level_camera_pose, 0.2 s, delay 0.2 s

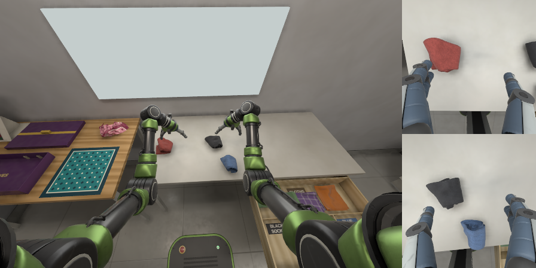R 175 658 588, 0 98 20, 100 0 0, 126, tips 0 -75 146, 12 74 147, -12 74 146. L -169 659 554, 1 98 20, 100 -1 0, 126, tips 0 75 145, 12 -74 146, -12 -74 146. Base. Head -3 49. Camera 1605, 0 75 66, 100 0 0
R544664397500598520600500500126t500500500i500500500m500500500 L458665388501598520600499500126t500500500i500500500m500500500 B500500500 E500500

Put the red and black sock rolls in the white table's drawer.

Rt500501500i500500501m500500501 L458664388500598520600500500126 B519542500 E499501
